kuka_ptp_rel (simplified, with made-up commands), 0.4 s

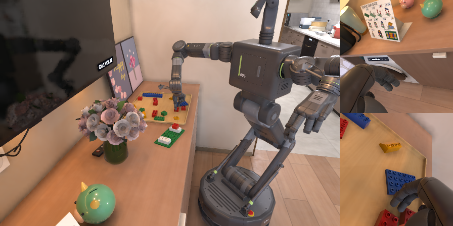R joints 84 72 -118 118 -106 97 8, 241 -417 40, 0 0 -100, -73 -69 0, 44, tips 15 17 124, 24 77 125, 6 76 126, -10 40 66, -21 39 60. L joints 57 103 -38 124 90 -66 28, 359 419 328, 0 0 -100, -100 0 0, 77, tips 15 0 124, 24 -93 126, 6 -93 125, -10 -40 66, -21 -39 60. Torso joints 298. Base. Camera 983 671 692, -47 -75 -47, -84 54 0

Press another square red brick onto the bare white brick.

R: PTP_REL {A1 0.25, A2 -0.97, A3 -2.13, A4 -1.15, A5 -0.37, A6 -1.96, A7 0.21}
R: GRIP(28.8)
R: SET_thumb({thumb_x 0.1, thumb_y 4.9, thumb_z 0.0})
R: SET_index({index_x 0.0, index_y -6.4, index_z 0.0})
R: SET_middle({middle_x 0.0, middle_y -7.4, middle_z 0.0})
L: GRIP(77.2)
